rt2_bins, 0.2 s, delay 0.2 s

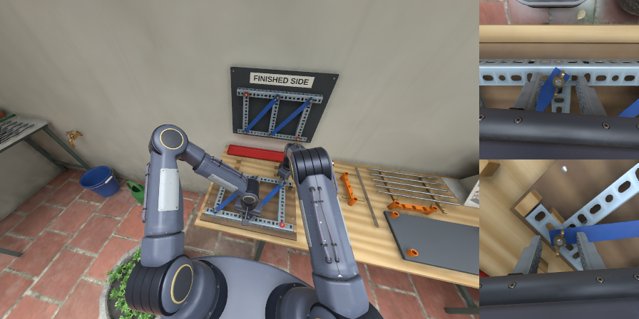R 608 -121 869, 0 -1 -100, -81 59 0, 46. L 368 41 869, 0 0 -100, 9 100 0, 46. Base. Camera 52 16 1593, 67 14 -73, 20 -98 0

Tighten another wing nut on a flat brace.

0 128 128 128 128 128 220 148 128 128 128 128 128 219 148 128 128 128
